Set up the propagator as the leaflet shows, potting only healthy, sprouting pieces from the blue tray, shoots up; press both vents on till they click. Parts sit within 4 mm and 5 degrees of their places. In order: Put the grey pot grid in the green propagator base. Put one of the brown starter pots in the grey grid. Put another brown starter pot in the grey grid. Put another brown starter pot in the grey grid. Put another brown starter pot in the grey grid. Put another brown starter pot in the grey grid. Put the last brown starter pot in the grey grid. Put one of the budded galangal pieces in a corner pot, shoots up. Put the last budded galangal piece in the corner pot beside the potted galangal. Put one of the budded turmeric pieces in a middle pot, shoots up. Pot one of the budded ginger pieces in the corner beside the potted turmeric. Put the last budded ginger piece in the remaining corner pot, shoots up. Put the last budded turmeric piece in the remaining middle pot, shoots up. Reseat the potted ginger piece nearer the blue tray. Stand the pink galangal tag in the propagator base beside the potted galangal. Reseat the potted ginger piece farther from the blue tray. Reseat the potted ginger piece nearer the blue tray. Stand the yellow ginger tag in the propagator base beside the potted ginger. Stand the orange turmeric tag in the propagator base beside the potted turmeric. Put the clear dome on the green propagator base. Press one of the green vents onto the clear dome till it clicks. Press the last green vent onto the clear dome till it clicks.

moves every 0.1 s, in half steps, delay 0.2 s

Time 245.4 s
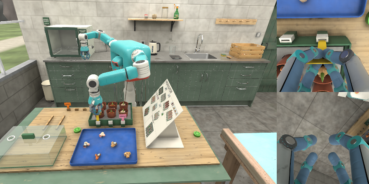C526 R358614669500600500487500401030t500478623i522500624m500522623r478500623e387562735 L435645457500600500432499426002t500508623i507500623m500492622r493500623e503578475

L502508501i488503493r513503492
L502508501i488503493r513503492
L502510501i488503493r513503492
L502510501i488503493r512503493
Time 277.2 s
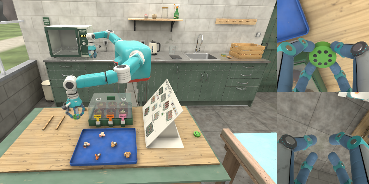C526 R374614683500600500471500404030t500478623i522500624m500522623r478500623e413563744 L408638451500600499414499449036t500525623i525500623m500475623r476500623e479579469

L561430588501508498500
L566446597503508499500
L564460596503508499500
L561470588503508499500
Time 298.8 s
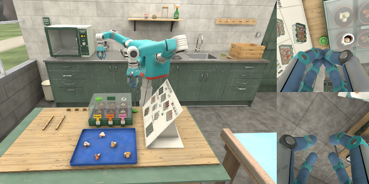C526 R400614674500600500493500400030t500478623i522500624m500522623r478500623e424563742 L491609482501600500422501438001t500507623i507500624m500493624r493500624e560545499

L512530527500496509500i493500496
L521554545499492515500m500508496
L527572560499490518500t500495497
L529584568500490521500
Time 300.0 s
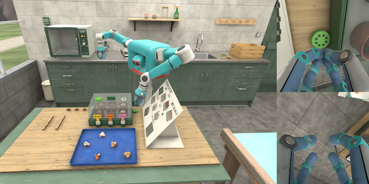C526 R400614674500600500493500400030t500478623i522500624m500522623r478500623e424563742 L496658504470595499436479426001t500508623i507500624m500493624r493500624e567561495

L500514500i494500496
hold
hold
L496500498
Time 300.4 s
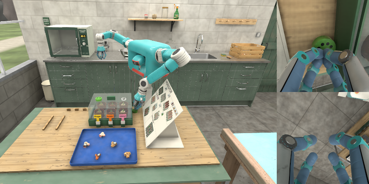C526 R400614674500600500493500400030t500478623i522500624m500522623r478500623e424563742 L496664504470595498437479426001t500508623i507500624m500493624r493500623e563563494

L492506498
L494506499m500506496
L498504499
L500502500501498503500
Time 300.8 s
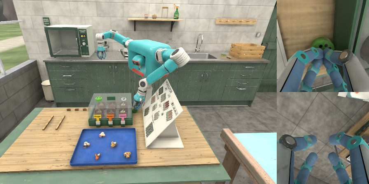C526 R400614674500600500493500400030t500478623i522500624m500522623r478500623e424563742 L494665504470595498436479426001t500508623i507500623m500493624r493500623e562564493

Lr506500497
L502496501500500500500
hold
hold
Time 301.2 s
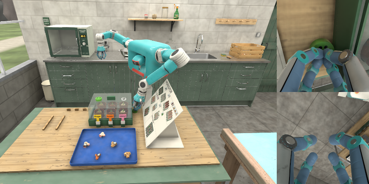C526 R400614674500600500493500400030t500478623i522500624m500522623r478500623e424563742 L494665504470595498437479425001t500508623i507500623m500492623r493500623e562565493

Li494500497
L502500501
Lr505500497
L500502500
L502502501m500506497
L503500506t500497497
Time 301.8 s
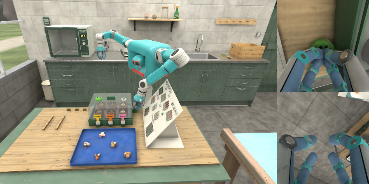C526 R400614674500600500493500400030t500478623i522500624m500522623r478500623e424563742 L494665504470595498437479425001t500508623i507500623m500493623r493500623e561565493

L507500513i495500497
L511500517
L513500523m500505497
L513500526
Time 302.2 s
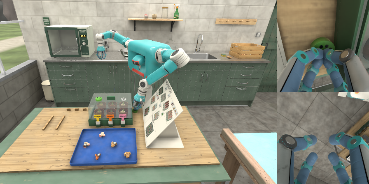C526 R400614674500600500493500400030t500478623i522500624m500522623r478500623e424563742 L495665506469595498437478425001t500508622i507500623m500493623r493500623e562565493

L513500526t500500501i501500500m500499500r499500500
L513500526
L513500526
L513500523t500498499
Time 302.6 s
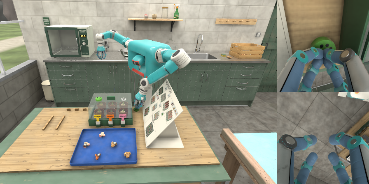C526 R400614674500600500493500400030t500478623i522500624m500522623r478500623e424563742 L498665511469595498437478425003t500509623i507500623m500492623r492500623e564566493

L513500518t500497499
L510500515i502500500m500498500r500500499
L507500508i505500500m500495500r497500499
Lt500501499i502500500m500497500r499500499
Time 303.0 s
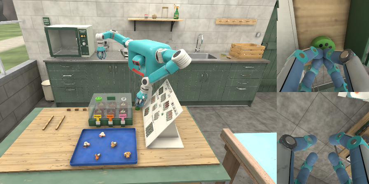C526 R400614674500600500493500400030t500478623i522500624m500522623r478500623e424563742 L500665515469595498437478425002t500508623i508500623m500492623r491500623e565567493

Lt500499497i498500498m500502498r503500497
Lt500497496i494500496m500507496r508500495
Lt500490493i485500490m500517490r517500490
L499498502m500515491
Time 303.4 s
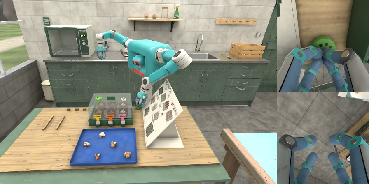C526 R400614674500600500493500400030t500478623i522500624m500522623r478500623e424563742 L500666516470595498437479425002t500508621i508500621m500492621r492500621e565567493

Lt500498499i497500498m500504498r505500498
Lt500501500i501500500m500500501r501500500
Lr501500500
hold
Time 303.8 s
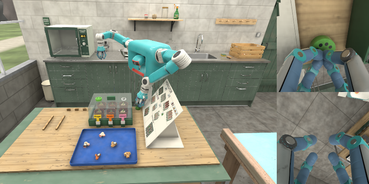C526 R400614674500600500493500400030t500478623i522500624m500522623r478500623e424563742 L500666516470595498437479425001t500507621i508500621m500493621r493500621e565567493

Lt500499500m500502499
Li498500500
hold
hold
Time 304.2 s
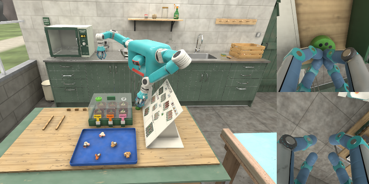C526 R400614674500600500493500400030t500478623i522500624m500522623r478500623e424563742 L500666516470595498437479425002t500508621i509500621m500492622r492500622e565567493

L501488498500502496500t500501500i501500500m500499500r500500499
L499478497499502490500t500512502i512500502m500489502r489500502
L495478497501500482500t500523502i523500502m500477502r477500502
L493484496502500476500t500524501i525500501m500475501r475500501
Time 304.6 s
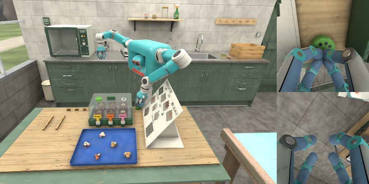C526 R400614674500600500493500400030t500478623i522500624m500522623r478500623e424563742 L500664515473596498436481426007t500511622i511500622m500490622r490500622e565565493

L492490493501500473500
L493492496500500475500i509500500
L496494498500500487500t500502500m500496500r496500500
L500496500500500496500m500499500
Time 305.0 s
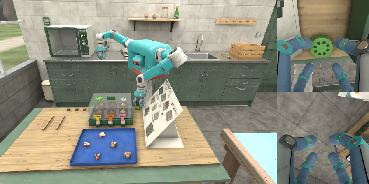C526 R400614674500600500493500400030t500478623i522500624m500522623r478500623e424563742 L499662514492600499433494426054t500534623i534500623m500467623r467500623e555563493

L502498501t500499500
Li499500500
Lr501500500
hold
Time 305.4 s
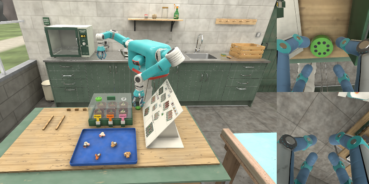C526 R400614674500600500493500400030t500478623i522500624m500522623r478500623e424563742 L499661514494600500433495426054t500534623i534500623m500466623r466500623e554563493

Lm500501500
hold
hold
L502516501
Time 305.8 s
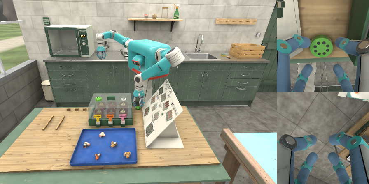C526 R400614674500600500493500400030t500478623i522500624m500522623r478500623e424563742 L499662514494600500433495426054t500534623i534500623m500466623r467500623e554563493

L502532501
L502532501e480512496
L502524501
L502512501
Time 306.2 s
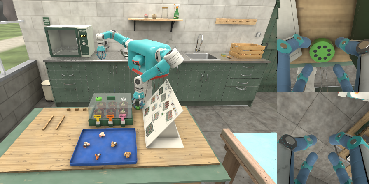C526 R400614674500600500493500400030t500478623i522500624m500522623r478500623e424562742 L499667514494600500433496426053t500534623i534500623m500467623r467500623e551566492

hold
hold
hold
Lt500496500i496500500m500504500r504500500
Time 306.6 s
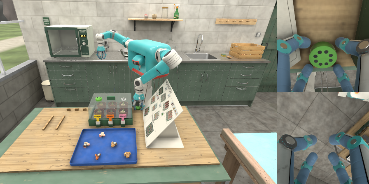C526 R400614674500600500493500400030t500478623i522500624m500522623r478500623e424562742 L499669515494600499433495426053t500534623i534500623m500467623r467500623e550566492

Lt500495500i495500500m500505500r505500500
Lt500495500i495500500m500505500
Lt500495500i495500500m500505500r505500500
Lt500495500i495500500m500505500r505500500
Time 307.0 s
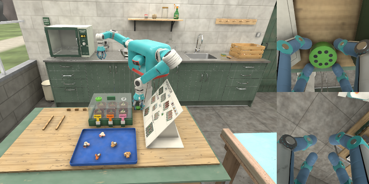C526 R400614674500600500493500400030t500478623i522500624m500522623r478500623e424562742 L499669514494600499433495426045t500529623i530500623m500471623r470500623e550566492

Lt500495500i495500500m500505500r505500500
Lt500501500i495500500m500501500r505500500
Lt500496499i494500498m500506498r506500498
Lt500489495i484500493m500517493r515500493
Lt500482492i476500488m500525488r524500488
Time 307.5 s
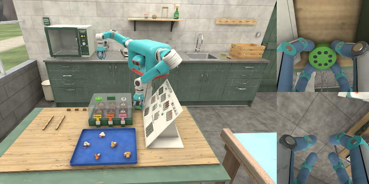C526 R400614674500600500493500400030t500478623i522500624m500522623r478500623e424562742 L499669515494600499433495426039t500527623i526500624m500474624r474500624e550566492

Lt500481491i474500487m500526487r525500487
Lt500483492i475500488
Lt500483492i476500488
hold
hold
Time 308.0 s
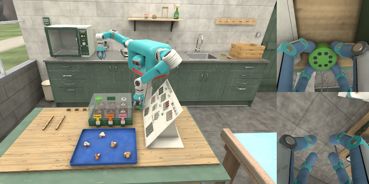C526 R400614674500600500493500400030t500478623i522500624m500522623r478500623e424562742 L499669514494600499433495426035t500524622i524500622m500475623r475500622e550566492

L500464500
L498428499
L499398497499504502500
L497384496500508500500
L491378491500516500500
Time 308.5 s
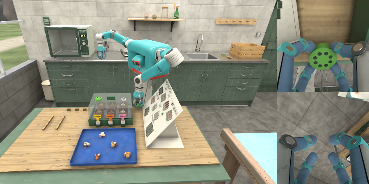C526 R400614674500600500493500400030t500478623i522500624m500522623r478500623e424562742 L499659514493600499433495426035t500524622i524500622m500475623r475500622e558560494

L485376485500522500500
L478380477501524498500e521468516
L468390467501524498500e500470512
L450412450500524500500e473476504
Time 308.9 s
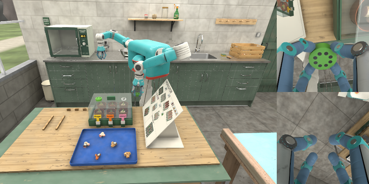C526 R400614674500600500493500400030t500478623i522500624m500522623r478500623e424563742 L496632512493600500424495435035t500524622i524500622m500475623r475500622e566552497

L433436434500524500500
L427466426500522500500
L428490427500520500500
L447508446500516500500
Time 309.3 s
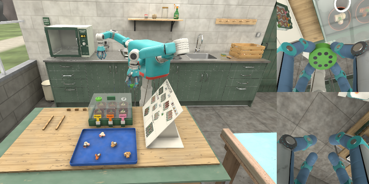C526 R400614674500600500493500400030t500478623i522500624m500522623r478500623e424562742 L484615500493600502413495450035t500524622i524500622m500475623r475500622e557549497

L468516467499510502500
L486512483
hold
hold
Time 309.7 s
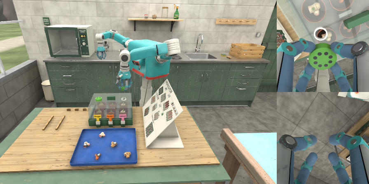C526 R400614674500600500493500400030t500478623i522500624m500522623r478500623e424562742 L474617489493600503409495459035t500524622i524500622m500475623r475500622e548551496

hold
hold
L504520502493500505500
L507542504487498511500
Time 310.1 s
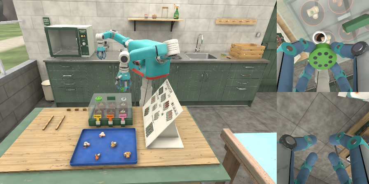C526 R400614674500600500493500400030t500478623i522500624m500522623r478500623e424562742 L474617489493600503409495459035t500524622i524500622m500475623r475500622e548551496

L511554504487498516500e524510497
L509556505486498517500e522510498
L506544506489498512500
L503532504494500506500
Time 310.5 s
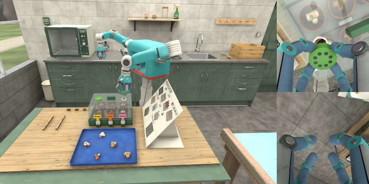C526 R400614674500600500494500400030t500478623i522500624m500522623r478500623e424563742 L475627489485599494410483459035t500524622i524500622m500475623r475500622e552553496

L501516498498500504500
L499504497500500500500
L497498496508500493500
L496498495515500485500
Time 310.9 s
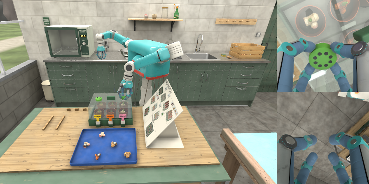C526 R400614674500600500493500400030t500478623i522500624m500522623r478500623e424563742 L475633489480597490411478459035t500524622i524500622m500475623r475500622e552554495

L496500495519500483500
L496502498518500485500
L500500500509500491500
L504500502
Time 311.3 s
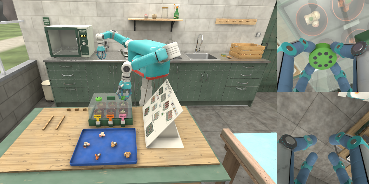C526 R400614674500600500493500400030t500478623i522500624m500522623r478500623e424563742 L474634488490600501410492458035t500524622i524500622m500475623r475500622e546556495

hold
hold
hold
L502500501
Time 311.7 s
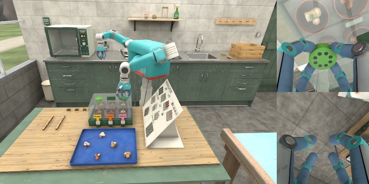C526 R400614674500600500493500400030t500478623i522500624m500522623r478500623e424563742 L474634489493600504410495457035t500524622i524500622m500475623r475500622e545556495

L502504501
L502506501
L502510501
L502514501501500498500m499525488
L502518501m499525488
L502520501m499525488
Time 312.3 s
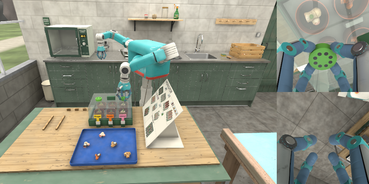C526 R400614674500600500493500400030t500478623i522500624m500522623r478500623e424563742 L474635489492600503410494457035t500524622i524500622m500475622r475500622e545556494

hold
hold
L502508501t500491496i487500495m500513495r513500495
L502498501t500501500i499500500m500501500r501500500
L502496501t500501500i501500500m500499500r499500500
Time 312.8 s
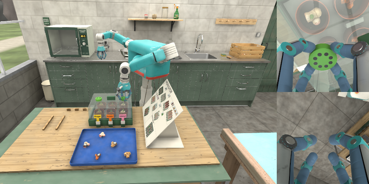C526 R400614674500600500493500400030t500478623i522500624m500522623r478500623e424563742 L474635489493600503410495457035t500524622i524500622m500476622r475500622e545556494

L502492501t500502500i502500500m500498500r498500500
L502482501497500496500t500503500i503500500m500497500r497500500
L499470502496500491500t500506500i506500500m500494500r494500500
L499468502496500491500t500506500i506500500r494500500
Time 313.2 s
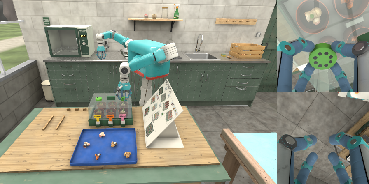C526 R400614674500600500493500400030t500478623i522500624m500522623r478500623e424563742 L474634489494600504410496457040t500527623i527500622m500473622r473500623e545556495

L501472503497500494500i505500501
L502484501497500496500m500497501
hold
hold
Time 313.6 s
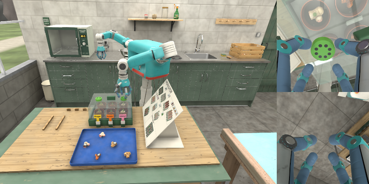C526 R400614674500600500493500400030t500478623i522500624m500522623r478500623e424563742 L474628489500600501410500457051t500533623i532500623m500468622r467500623e543553495

hold
Lt500493500i492500500m500509500r508500500
L502496501t500489500i488500500m500512500r511500500
Lt500489501i488500500m500513500r511500501
Lt500489500i488500500m500512499r512500500
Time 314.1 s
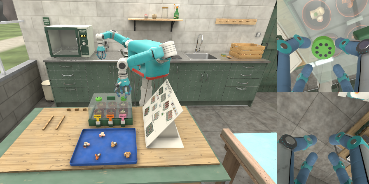C526 R400614674500600500493500400030t500478623i522500624m500522623r478500623e424563742 L474628489500600500410500457047t500530623i530500623m500470624r470500623e543553495

Lt500499500i496500499m500504499r503500499
Lt500494497i490500496m500510496r510500496
Lt500499500i498500500m500501500r502500500
Lt500495499i493500498m500506498r507500498
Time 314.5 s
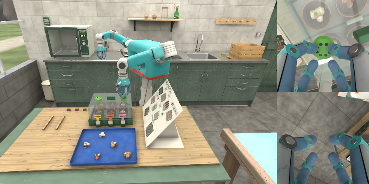C526 R400614674500600500493500400030t500478623i522500624m500522623r478500623e424563742 L474628489500600500409500457025t500520623i519500623m500481623r480500623e543553495

Lt500493498i490500496m500509496r510500496
Lt500499501i500500501m500500501r501500501
Lt500500501i500500501m500500501r500500501
Lt500497499i496500499m500504499r504500499
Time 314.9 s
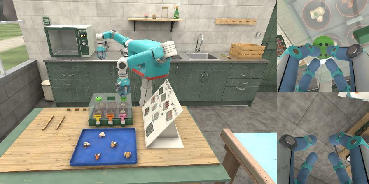C526 R400614674500600500493500400030t500478623i522500624m500522623r478500623e424563742 L474628489500600500410500457011t500514621i510500620m500489620r489500620e543553495

Lt500499500i501500501m500499501r499500501
Lt500501501i504500502m500497502r497500502
hold
hold
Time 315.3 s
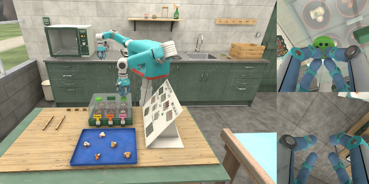C526 R400614674500600500493500400030t500478623i522500624m500522623r478500623e424563742 L474628489500600500410500457011t500513622i510500621m500489621r489500621e543553495

hold
L499502502m500499500r499500500
L499508502
L501510503e493498501
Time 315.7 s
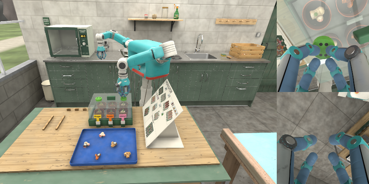C526 R400614674500600500493500400030t500478623i522500624m500522623r478500623e424563742 L474628489500600500409500457017t500515623i515500623m500485623r485500623e543553495

L502510501
L502508501
L502508501
L502508501
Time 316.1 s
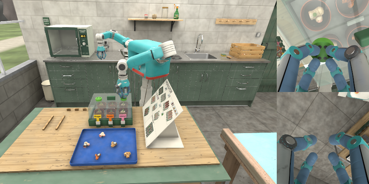C526 R400614674500600500493500400030t500478623i522500624m500522623r478500623e424563742 L474631489500600500409500457017t500515623i515500623m500484623r485500623e542554495

L502512501
L502514501
L502516501
L502518501
L502520501m500500501
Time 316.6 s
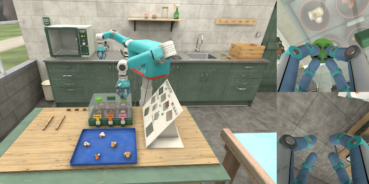C526 R400614674500600500493500400030t500478623i522500624m500522623r478500623e424563742 L474631489499600500410499457017t500515623i515500623m500484623r485500623e542554495

Lt500501501r499500501
Li501500501
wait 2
L504484502t500508501i508500501m500493501r492500501
L508448507t500519500i518500500m500482500r481500500
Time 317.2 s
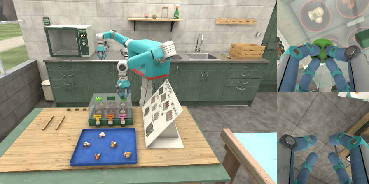C526 R400614674500600500493500400030t500478623i522500624m500522623r478500623e424563742 L474631489499600500410499457017t500515623i515500623m500484623r485500623e542554495

L524418515t500524500i524500500m500476500r476500500
L542414527t500520500i521500500m500479500r479500500
L549422531501500498500t500511500i513500500r487500500
L546438525
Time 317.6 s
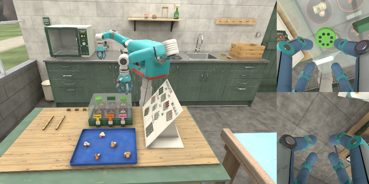C526 R400614674500600500493500400030t500478623i522500624m500522623r478500623e424563742 L479617492500600500409500458060t500538624i536500624m500464624r464500624e550549497

L535454519
L524468515
L513480509
L505492503
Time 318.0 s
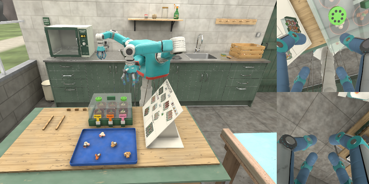C526 R400614674500600500493500400030t500478623i522500624m500522623r478500623e424563742 L487607497500600501409501458070t500542624i542500623m500459623r458500623e558547498

hold
hold
hold
hold
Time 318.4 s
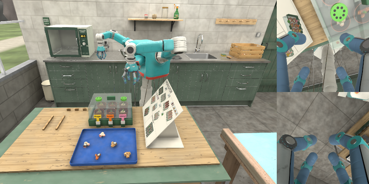C526 R400614674500600500493500400030t500478623i522500624m500522623r478500623e424563742 L487606497501600501409501458070t500542624i542500623m500458623r458500623e559547498

hold
hold
hold
hold
